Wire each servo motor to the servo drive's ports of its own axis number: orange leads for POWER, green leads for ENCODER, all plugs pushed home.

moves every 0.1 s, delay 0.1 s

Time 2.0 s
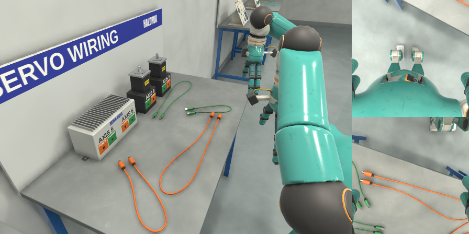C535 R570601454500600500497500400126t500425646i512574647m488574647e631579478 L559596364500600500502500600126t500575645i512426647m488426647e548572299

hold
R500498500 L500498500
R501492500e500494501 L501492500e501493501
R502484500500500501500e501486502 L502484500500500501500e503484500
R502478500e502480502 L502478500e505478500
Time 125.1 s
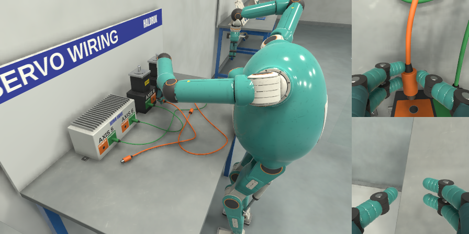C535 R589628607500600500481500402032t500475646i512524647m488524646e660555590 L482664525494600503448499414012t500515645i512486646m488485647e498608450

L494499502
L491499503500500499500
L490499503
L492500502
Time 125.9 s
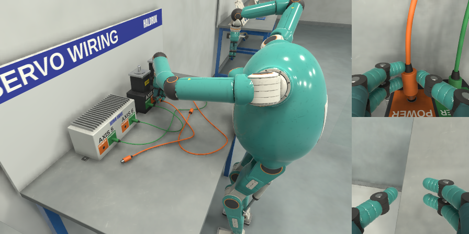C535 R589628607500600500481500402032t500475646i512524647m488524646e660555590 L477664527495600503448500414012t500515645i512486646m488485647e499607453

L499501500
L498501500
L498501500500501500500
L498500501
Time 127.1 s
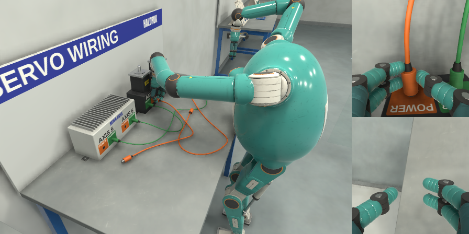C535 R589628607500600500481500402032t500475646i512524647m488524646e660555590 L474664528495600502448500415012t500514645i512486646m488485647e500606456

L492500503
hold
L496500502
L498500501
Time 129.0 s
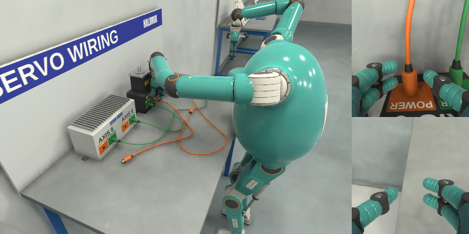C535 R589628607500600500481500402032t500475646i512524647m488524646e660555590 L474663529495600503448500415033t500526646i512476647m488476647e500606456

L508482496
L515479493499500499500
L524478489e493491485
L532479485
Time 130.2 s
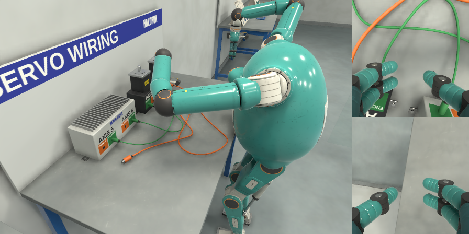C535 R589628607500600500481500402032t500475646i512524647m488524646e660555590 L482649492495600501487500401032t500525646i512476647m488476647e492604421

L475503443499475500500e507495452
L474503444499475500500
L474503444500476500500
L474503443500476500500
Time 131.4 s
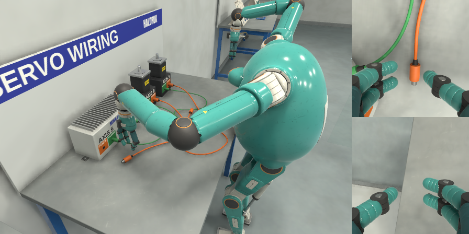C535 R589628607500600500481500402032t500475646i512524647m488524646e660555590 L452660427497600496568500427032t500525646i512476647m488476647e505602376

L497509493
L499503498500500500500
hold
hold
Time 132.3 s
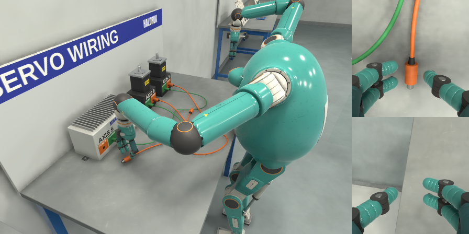C535 R589628607500600500481500402032t500475646i512524647m488524646e660555590 L451668424496600496569500428032t500525646i512476647m488476647e506605375

L500510500t500495500i500506500m500505500
L500507500t500495500i500506500m500505500
Lt500495500i500506500m500505500
L500502500t500495500i500506500m500505500
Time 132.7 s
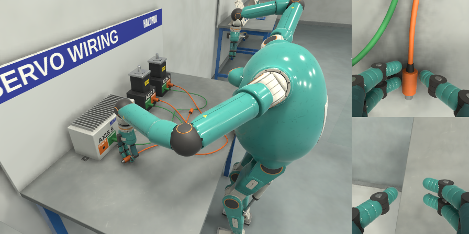C535 R589628607500600500481500402032t500475646i512524647m488524646e660555590 L451673424496600496569500428021t500520645i512482647m488482647e507606375

Lt500498500i500506500m500502500
L500501500t500501500i500506500m500500499
Lt500492497i500506498m500507498
Lt500483493i500511495m500513495
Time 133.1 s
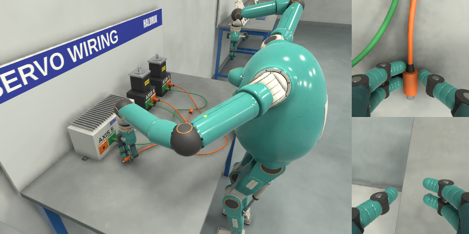C535 R589628607500600500481500402032t500475646i512524647m488524646e660555590 L451672424496600497569500428016t500518646i512486647m488484647e506606375

Lt500476488i500515492m500517493
Lt500477489i500516492m500517493
L500500500
hold
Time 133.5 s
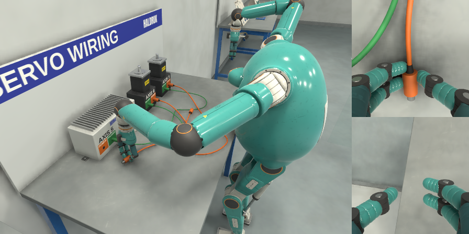C535 R589628607500600500481500402032t500475646i512524647m488524646e660555590 L451673424496600496569500428011t500515645i512488646m488485646e506606375

L500499500
L500497500
L500494500
L500487500
L500480500
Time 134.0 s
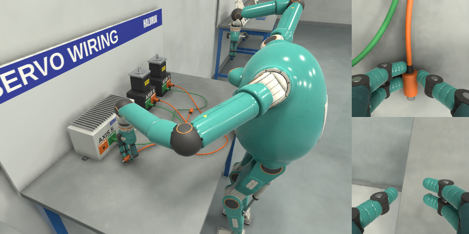C535 R589628607500600500481500402032t500475646i512524647m488524646e660555590 L451671424496600496569500428011t500515645i512488646m488485646e507606374

L500476500
L500478500
L500487500
hold
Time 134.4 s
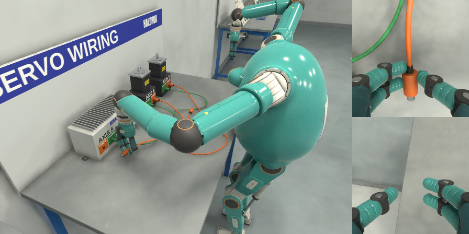C535 R589628607500600500481500402032t500475646i512524647m488524646e660555590 L451662424496600496569500428011t500515645i512488646m488485646e506602374

L500500500
hold
L500499500
L502494502500502500500
L503488504500505500500
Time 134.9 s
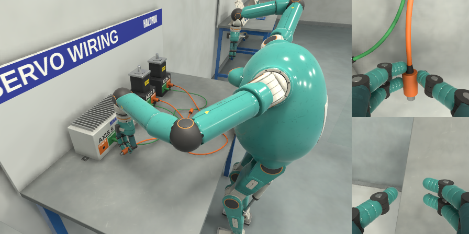C535 R589628607500600500481500402032t500475646i512524647m488524646e660555590 L451661424496600496569500428011t500515645i512488646m488485646e506601374

L506483509500512500500
L509481514500519500500
L513484522499526500500
L515490528499531500500
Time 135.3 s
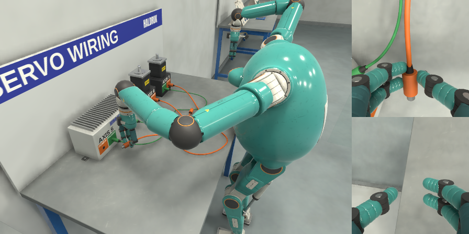C535 R589628607500600500481500402032t500475646i512524647m488524646e660555590 L454654428496600497555500417011t500515645i512488646m488485646e506599374

L516496532500535500500
L517501534500537500500
L517503535500537501500
L515504533500536501500
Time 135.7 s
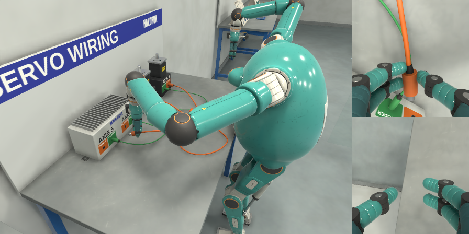C535 R589628607500600500481500402032t500475646i512524647m488524646e660555590 L461652442495600499507500400011t500515645i512488646m488485646e503600379

L508506530500531501500e491504517
L500511526500525500500
L490516520500517500500
L483520514500509500500
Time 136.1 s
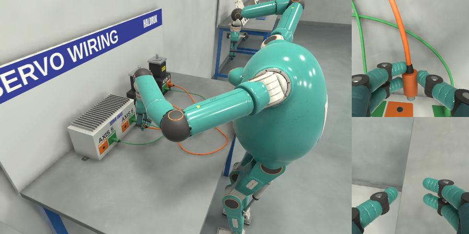C535 R589628607500600500481500402032t500475646i512524647m488524646e660555590 L465655455494600502461499408011t500515645i512488646m488485646e499602386

L480519510500505500500
L481515509
L485509507
L490505504
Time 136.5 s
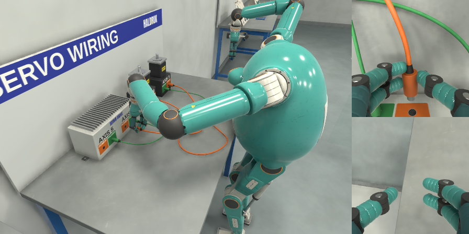C535 R589628607500600500481500402032t500475646i512524647m488524646e660555590 L457663460495600502452500412011t500515645i512488646m488485646e497607394

L494502502
hold
L500499500500501501500
hold
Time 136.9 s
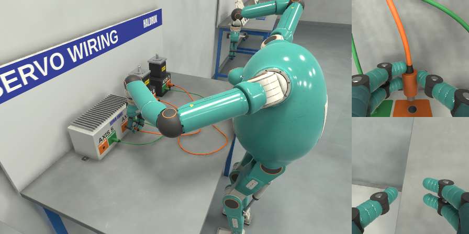C535 R589628607500600500481500402032t500475646i512524647m488524646e660555590 L454664462495600502452499412011t500515645i512488646m488485646e496607397

hold
L497500500
L494500501500500499500
L492500502
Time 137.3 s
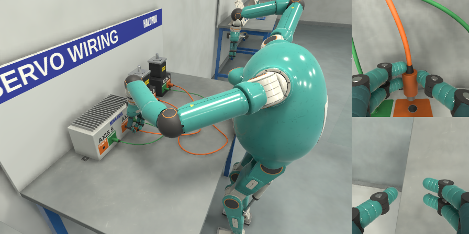C535 R589628607500600500481500402032t500475646i512524647m488524646e660555590 L454664462494600502451499413011t500515645i512488646m488485646e496607397

L492500503500500499500
L493500503
L495500502
hold
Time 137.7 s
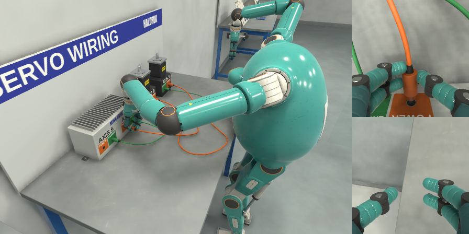C535 R589628607500600500481500402032t500475646i512524647m488524646e660555590 L450664463496600502451500413011t500515645i512488646m488485646e495607400

hold
L500500500
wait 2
L499499500500501500500
L498499501
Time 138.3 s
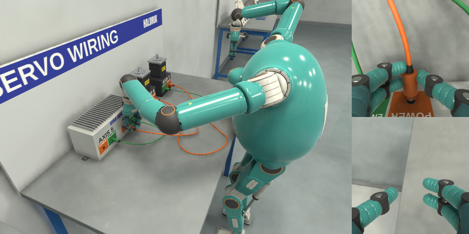C535 R589628607500600500481500402032t500475646i512524647m488524646e660555590 L450664463496600502451500413011t500515645i512488646m488485646e495607400

hold
L498500501
L496500502
L495500502
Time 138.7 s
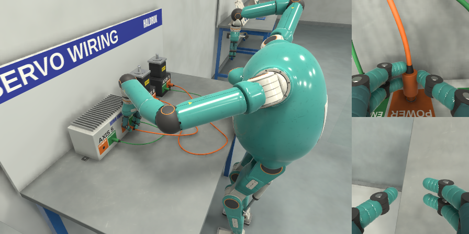C535 R589628607500600500481500402032t500475646i512524647m488524646e660555590 L449664463496600502450500413011t500515645i512488646m488485646e495607401

L494500502
L493500503
L493500503
L492499503
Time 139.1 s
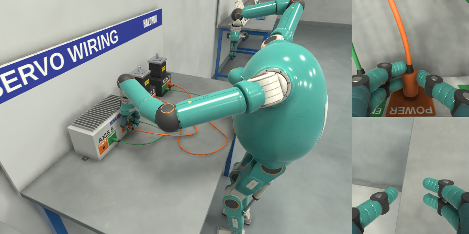C535 R589628607500600500481500402032t500475646i512524647m488524646e660555590 L447664464496600502450500413011t500515645i512488646m488485646e494607403

L491499504
L490499504
hold
hold
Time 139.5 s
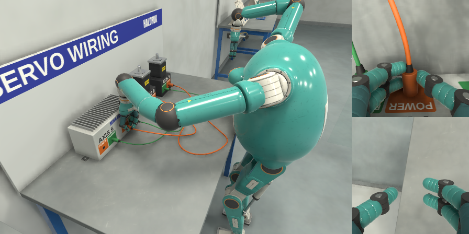C535 R589628607500600500481500402032t500475646i512524647m488524646e660555590 L446664465497600502450500413011t500515645i512488646m488485646e494607405

L496500502
L498500501
L500500500
L502500499
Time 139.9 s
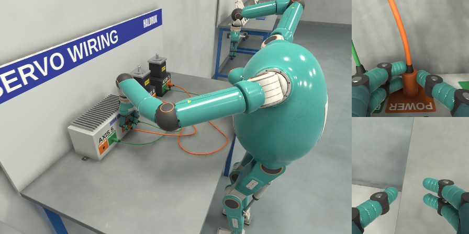C535 R589628607500600500481500402032t500475646i512524647m488524646e660555590 L446664465496600502450500413011t500515645i512488646m488485646e494607405

L502500499500500500500
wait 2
L501500500t500481491i500513494m500515494
Lt500492496i500504497m500506497
L501500500t500505500i500493500m500495500
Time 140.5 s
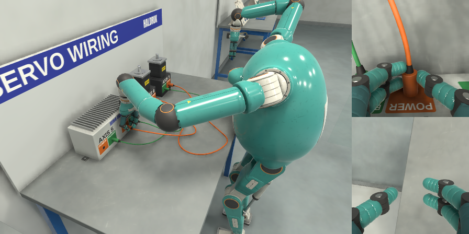C535 R589628607500600500481500402032t500475646i512524647m488524646e660555590 L446664464496600502450500413011t500515645i512488646m488485646e494607404

L500500500t500509501i500489501m500492501
L500499500t500510501i500488501m500491501
L500498500i500492501
L501494500t500503500i500497500m500498500
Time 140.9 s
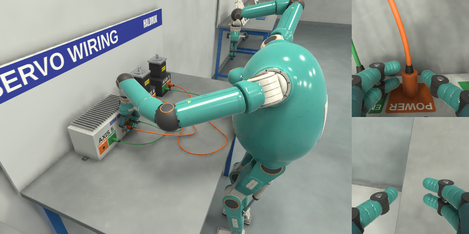C535 R589628607500600500481500402032t500475646i512524647m488524646e660555590 L446664464496600502450500413029t500524645i512478647m488477647e494607404

L503488499
L508482496t500499500
L515478494
L525477489
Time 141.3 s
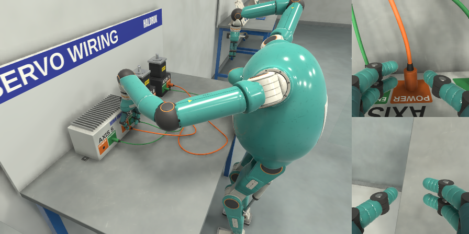C535 R589628607500600500481500402032t500475646i512524647m488524646e660555590 L449658463496600502450500413032t500525645i512476646m488476647e494605402

L534479487500501499500
L540484492499506499500e507490477
L543488502499512499500
L544494518500520499500
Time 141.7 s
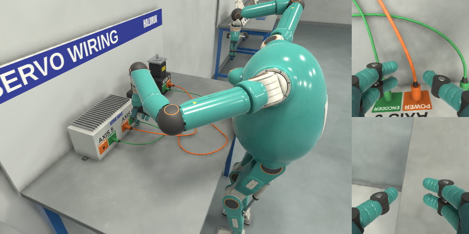C535 R589628607500600500481500402032t500475646i512524647m488524646e660555590 L464649459496600502445499416031t500524645i512476646m488476647e497601392

L544499531500527499500
L544503540500532500500
L543504544500534500500
L543505545500535500500
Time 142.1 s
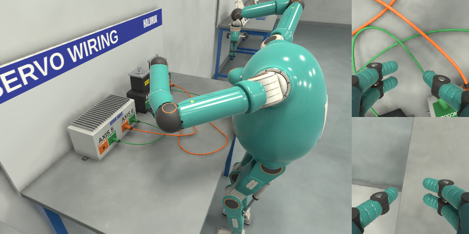C535 R589628607500600500481500402032t500475646i512524647m488524646e660555590 L483649473497600503416499446031t500524645i512476646m488476647e495602396

L542504545500535500500
L542504545501535499500
L541505545501534499500
L538509541501529500500
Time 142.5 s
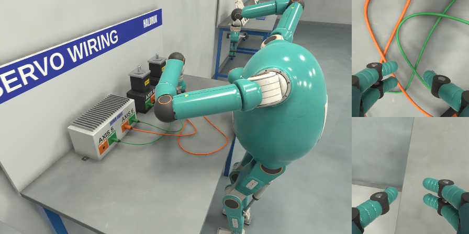C535 R589628607500600500481500402032t500475646i512524647m488524646e660555590 L502651493500600505400500497031t500524645i512476646m488476647e492606415

L534513536501523500500
L528518530500515500500
L522522523500508500500
L516521516
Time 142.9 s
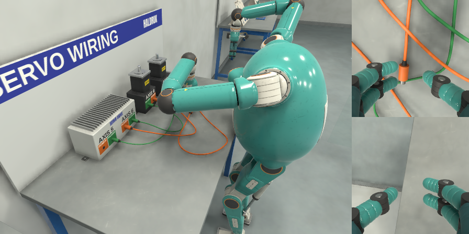C535 R589628607500600500481500402032t500475646i512524647m488524646e660555590 L516658507501600504404500527031t500524645i512476646m488476647e494610433

L510516511
L505509506
hold
hold
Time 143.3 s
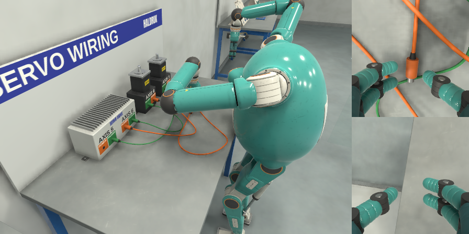C535 R589628607500600500481500402032t500475646i512524647m488524646e660555590 L521663511501600505404500528031t500524645i512476646m488476647e496614439

hold
hold
L499505500500501500500
L498511500
L498515500500501500500
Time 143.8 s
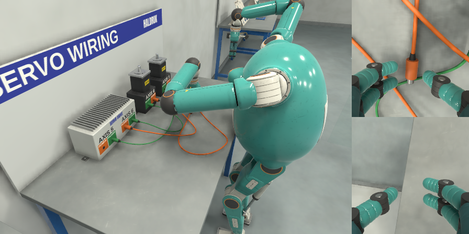C535 R589628607500600500481500402032t500475646i512524647m488524646e660555590 L520665511502600505404500529031t500524645i512476646m488476647e496614438

L498516500500502500500t500496500i500504500m500505500
L499514500t500495500i500505500m500506500
L500511500t500495500
L500507500t500495500i500505500m500506500
